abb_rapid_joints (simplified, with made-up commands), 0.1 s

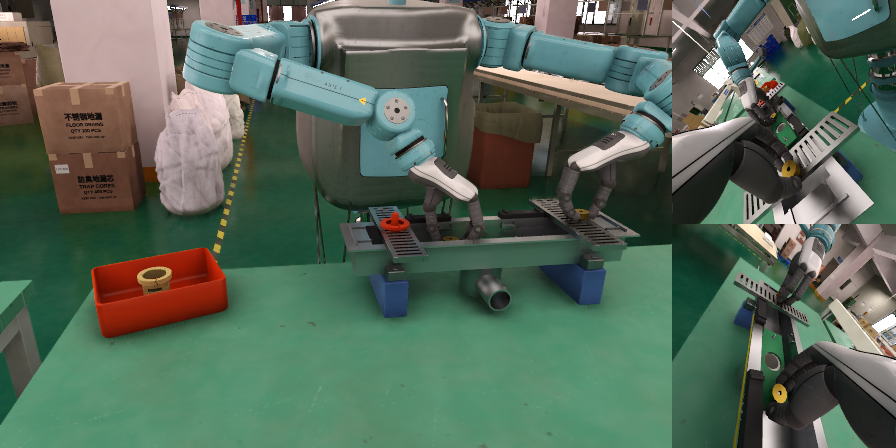R joints 100 36 -110 113 58 -41 44, 472 -56 101, 0 0 -100, 66 75 0, 27, tips 15 26 124, 21 68 125, 4 68 125. L joints 85 42 -81 81 117 -72 -69, 511 162 138, -1 -5 -100, 18 98 -5, 20, tips 16 -28 124, 21 -65 125, 4 -61 125. Torso joints 288. Base. Camera 1185 -457 438, -90 26 -36, 28 96 -1
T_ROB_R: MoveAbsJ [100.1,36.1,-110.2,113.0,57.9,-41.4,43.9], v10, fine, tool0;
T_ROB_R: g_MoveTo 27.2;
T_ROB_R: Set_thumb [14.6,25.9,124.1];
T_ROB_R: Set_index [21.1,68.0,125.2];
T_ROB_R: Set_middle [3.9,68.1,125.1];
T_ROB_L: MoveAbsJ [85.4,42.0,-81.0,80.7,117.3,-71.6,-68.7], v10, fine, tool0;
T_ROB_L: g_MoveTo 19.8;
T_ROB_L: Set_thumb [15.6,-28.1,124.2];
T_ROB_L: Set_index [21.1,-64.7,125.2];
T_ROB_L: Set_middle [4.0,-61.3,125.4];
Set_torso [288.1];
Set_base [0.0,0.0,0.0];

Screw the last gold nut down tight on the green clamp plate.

T_ROB_R: MoveAbsJ [100.7,36.2,-110.0,113.3,58.7,-41.7,43.7], v30, fine, tool0;
T_ROB_R: g_MoveTo 27.0;
T_ROB_R: Set_thumb [14.4,25.8,124.1];
T_ROB_R: Set_index [21.1,68.1,125.2];
T_ROB_R: Set_middle [3.9,68.2,125.0];
T_ROB_L: g_MoveTo 3.9;
T_ROB_L: Set_thumb [15.5,-36.2,122.4];
T_ROB_L: Set_index [21.0,-59.5,124.4];
T_ROB_L: Set_middle [4.0,-61.0,124.7];
